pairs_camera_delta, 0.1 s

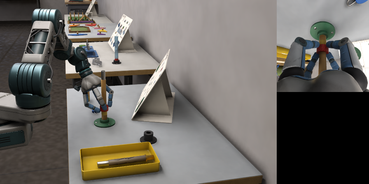R -159 68 1430, 46 89 4, 87 -46 17, 36, tips 0 -28 155, 27 0 155, 0 27 156, -29 0 156. Base. Camera 642, 1 -94 -35

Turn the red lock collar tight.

position x=+1 y=+0 z=-2 rotation rx=-0.6 ry=+21.7 rz=+7.7 grip=-15 thumb thumb_x=+0 thumb_y=+18 thumb_z=-8 index index_x=-30 index_y=+0 index_z=-16 middle middle_x=+0 middle_y=-30 middle_z=-17 ring ring_x=+34 ring_y=+1 ring_z=-20 | base forward=+0 left=+0 turn_left=+0.0
